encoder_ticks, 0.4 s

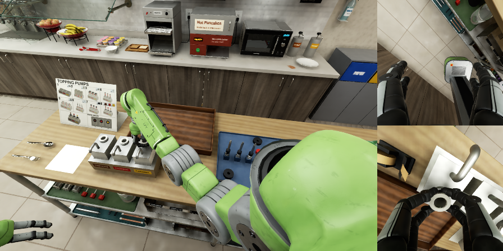R joints -3 28 41 39 130 135 56, 641 -166 175, 3 1 -100, 23 97 2, 5, tips 19 -11 144, 18 10 144, -18 11 144, -18 -12 144. L joints 17 -19 86 49 65 -154 138, 469 318 189, 0 0 -100, 0 -100 0, 126, tips 18 74 147, 18 -74 147, -18 -74 147, -18 74 147. Torso joints 831. Base. Head -35 45. Camera 101 -46 801, 58 -41 -71, -57 -82 0
2013,2369,2520,2489,3526,3586,2685,5,19,-11,144,18,10,144,-18,11,144,-18,-12,144,2244,1827,3025,2603,2788,297,3616,126,18,74,147,18,-74,147,-18,-74,147,-18,74,147,831,0,0,2048,1650,2559

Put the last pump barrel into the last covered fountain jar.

2013,2368,2519,2490,3527,3585,2686,12,19,-15,144,18,14,144,-18,15,144,-18,-15,145,2244,1827,3025,2602,2788,297,3616,126,18,74,147,18,-74,147,-18,-74,147,-18,74,147,831,0,0,2048,1650,2559
